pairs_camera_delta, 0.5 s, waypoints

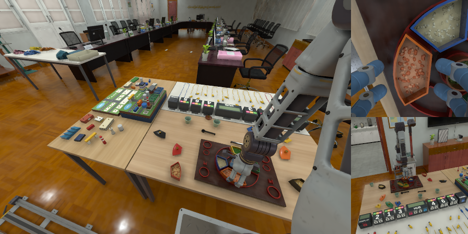R 289 279 575, 0 74 67, 50 -58 64, 65, tips 18 -40 147, 18 41 146, -18 41 146, -18 -40 146. Base. Head 15 42. Camera 674, 0 -74 -67

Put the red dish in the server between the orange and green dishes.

position x=-90 y=-11 z=+5 rotation rx=+0.0 ry=-28.0 rz=-25.8 grip=-1 thumb thumb_x=+0 thumb_y=+0 thumb_z=+0 index index_x=+0 index_y=-1 index_z=+0 middle middle_x=+0 middle_y=-1 middle_z=+0 ring ring_x=+0 ring_y=-1 ring_z=+0 | base forward=+0 left=+0 turn_left=+0.0 | head pan=+0.1 tilt=-0.1
